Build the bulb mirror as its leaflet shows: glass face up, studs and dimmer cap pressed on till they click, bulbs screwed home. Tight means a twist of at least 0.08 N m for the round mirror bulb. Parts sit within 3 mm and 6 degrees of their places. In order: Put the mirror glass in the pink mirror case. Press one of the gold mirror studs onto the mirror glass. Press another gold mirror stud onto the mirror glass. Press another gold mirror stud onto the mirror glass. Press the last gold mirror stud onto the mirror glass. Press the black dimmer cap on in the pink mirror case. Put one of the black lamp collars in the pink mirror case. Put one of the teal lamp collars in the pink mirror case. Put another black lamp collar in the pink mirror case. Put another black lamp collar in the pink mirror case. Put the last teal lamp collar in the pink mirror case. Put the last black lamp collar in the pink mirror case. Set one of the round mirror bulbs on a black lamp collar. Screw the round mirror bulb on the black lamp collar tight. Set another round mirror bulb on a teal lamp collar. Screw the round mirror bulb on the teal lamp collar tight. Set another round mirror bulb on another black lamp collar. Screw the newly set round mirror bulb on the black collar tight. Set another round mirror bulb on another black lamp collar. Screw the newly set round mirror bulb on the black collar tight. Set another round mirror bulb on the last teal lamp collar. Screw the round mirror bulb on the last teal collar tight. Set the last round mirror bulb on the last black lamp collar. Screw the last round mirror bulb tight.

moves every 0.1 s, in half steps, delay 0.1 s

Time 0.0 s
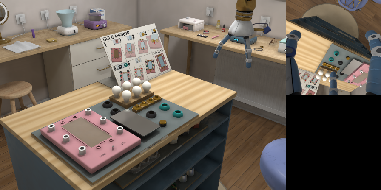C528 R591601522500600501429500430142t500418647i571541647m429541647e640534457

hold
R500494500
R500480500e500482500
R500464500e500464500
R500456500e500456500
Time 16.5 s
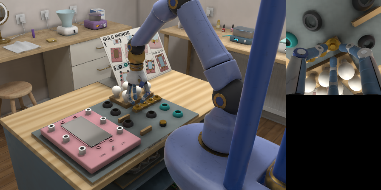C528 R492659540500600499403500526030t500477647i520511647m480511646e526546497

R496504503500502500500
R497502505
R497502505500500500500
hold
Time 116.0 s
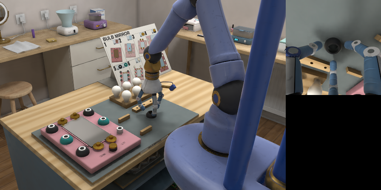C528 R509664529500600500428500431056t500464646i531518647m469518647e543541500

hold
R497520505t500502501i497498500m503499500
R497536505t500504501i495497500m504498500
R497534505t500504500i495497500m504498500
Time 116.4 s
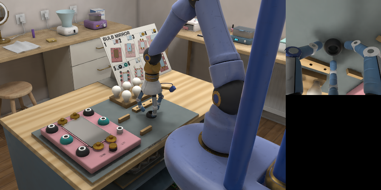C528 R509668529500600500428500430052t500466647i529517647m471517647e541543502

R498520502t500506500i495497500m504497500
Rt500506500i495497500m504497500
R496508503i495497500m504498500
Ri495497500m505498500
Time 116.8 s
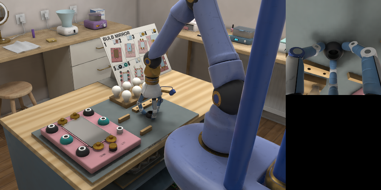C528 R509669529500600500428500431043t500471647i526514647m474515647e541544502

Rt500505498i494497498m505497498
Rt500512496i486492494m513493495
Rt500518493i478488489m521488490
R497502505t500518492i477488488m522487489
R496494503t500517493i478488489
R496478501m522487489
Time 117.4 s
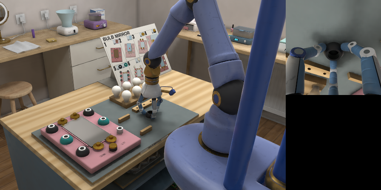C528 R509669529500600500428500431039t500474646i524513646m475515646e541544502

R494464499i479488490
R486450488
R475442474
R462448454
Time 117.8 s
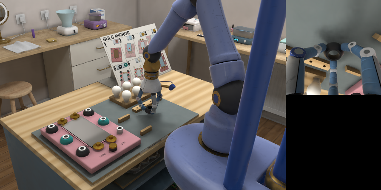C528 R507661527500600500428500431039t500474646i524513646m475515646e543539498

R448462440
R442478430
R439488427
R439496425
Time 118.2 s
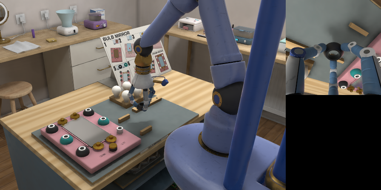C528 R496652512500600501428500431039t500474646i524513646m475515646e539533486

R439502425
R442504428
R447506434i478489490m522486489
R452508443
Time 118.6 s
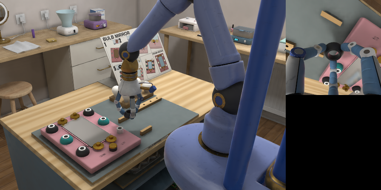C528 R486651497500600500428500431039t500474646i524513646m475515646e534533482

R460510456
R473516470
R483520483
hold
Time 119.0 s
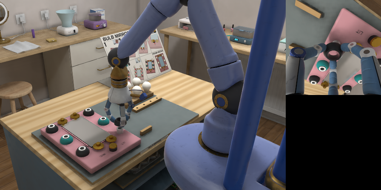C528 R478654486500600500428500431039t500474646i523514646m474514646e528535480

hold
R496502501
hold
hold
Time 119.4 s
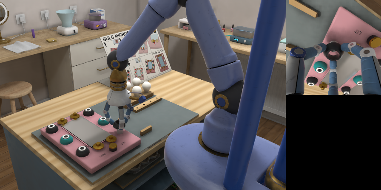C528 R477655485500600500428500431039t500474646i523514646m474514646e527536481

R498506502
R500510502
R500512500
R498512500
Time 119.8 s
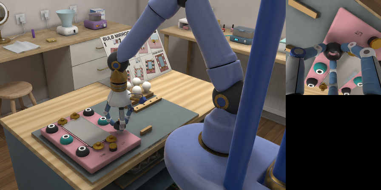C528 R478657485500600500428500431039t500474646i523514646m474514646e527536481

R496512501
R496512501
R496512501
R496512501
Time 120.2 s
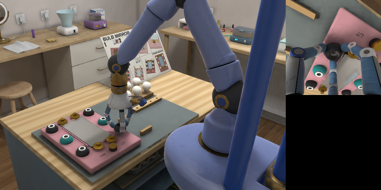C528 R478659485500600500428500431039t500474646i523514646m474514646e526537481

R496512503i479489490m523488489
R496510503
R496510501
R496512501
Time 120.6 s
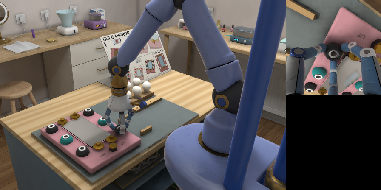C528 R478661485500600500428500431039t500474646i523514646m475515646e524538482

R496512503
hold
hold
R496502501
hold
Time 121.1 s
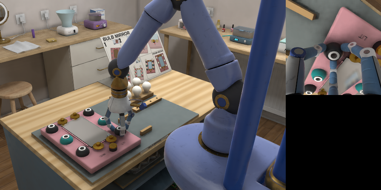C528 R478662485500600500428500431039t500474646i523514646m475515646e523539483

Rt500513495i483492493m518489492
R496504501t500505499i493497498m507496498
Rt500499500i501500500m500501500
Rt500499500i501500500m499501500
Rt500498500i501501500m499501500
Rt500498500i501501500m498501500
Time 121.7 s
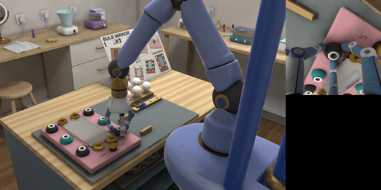C528 R478662485500600500428500431043t500471647i525515646m473515646e523539483

R496502503t500494500i504503500m496503500
R496486503t500492500i508504500m492505500
R494466503m492505500
R497450517500494498500i504502500m497502500
